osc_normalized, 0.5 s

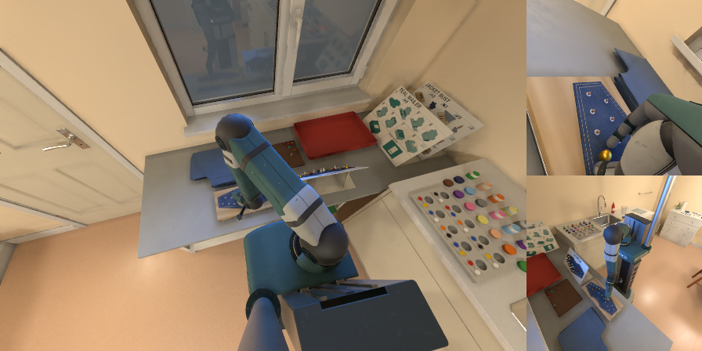R 374 217 43, -1 0 -100, 85 53 0, 11, tips 15 28 124, 15 65 125, 6 44 69. Base. Camera 6 161 933, 50 -9 -86, -19 -98 0

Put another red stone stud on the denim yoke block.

[0.035, -0.023, 0.158, 0.002, -0.001, -0.025, 0.79, -0.001, 0.014, 0.005, 0.003, -0.014, 0.002, 0.001, 0.002, 0.018, 0.000, 0.000, 0.000]
